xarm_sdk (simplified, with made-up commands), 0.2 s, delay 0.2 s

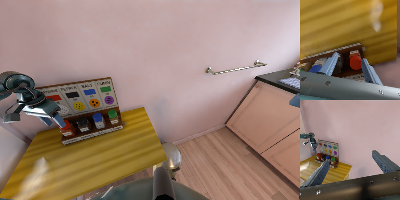R 300 -256 1368, 67 74 -7, 72 -63 28, 110. L 360 458 1088, 1 0 -100, 6 100 0, 60. Base. Camera 115 8 1449, 78 8 -62, 10 -100 0
right.set_servo_cartesian([299.9, -256.0, 1368.5, 104.1, -73.4, 124.0])
right.set_gripper_position(850)
left.set_servo_cartesian([360.1, 457.9, 1087.9, 179.9, 0.3, 176.7])
left.set_gripper_position(465)
base.move(0.0, 0.0, 0.0)

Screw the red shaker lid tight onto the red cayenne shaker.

right.set_servo_cartesian([299.8, -256.1, 1368.5, 104.1, -73.4, 124.0])
left.set_servo_cartesian([314.1, 421.5, 1085.3, 180.1, 0.0, 176.9])
base.move(-0.1, -0.3, 0.0)
